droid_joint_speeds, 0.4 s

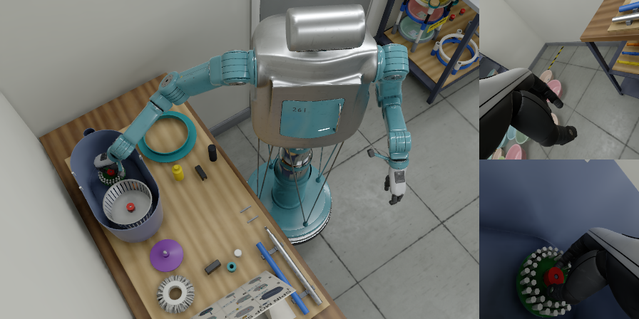R joints -25 43 34 65 19 -57 71, 128 -749 67, 1 5 -100, -17 -98 -5, 13, tips 9 27 124, 15 65 125, 7 46 63. L joints -19 14 3 138 6 -81 15, 320 280 188, 0 0 -100, -99 -13 0, 22, tips 15 -21 124, 15 -72 125, 6 -43 74. Torso joints 466. Base. Camera 979 -244 1775, -46 0 -89, 3 100 -2

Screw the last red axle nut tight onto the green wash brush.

[-0.08, 0.01, 0.08, 0.14, 0.02, -0.10, 0.03, 0.81, -0.016, -0.040, 0.008, -0.004, 0.036, 0.008, 0.000, 0.000, 0.000, 0.01, 0.00, 0.00, 0.00, 0.00, -0.01, 0.00, 0.77, 0.000, 0.000, 0.000, 0.000, 0.000, 0.000, 0.000, 0.000, 0.000, -0.001, 0.000, 0.000, 0.000]
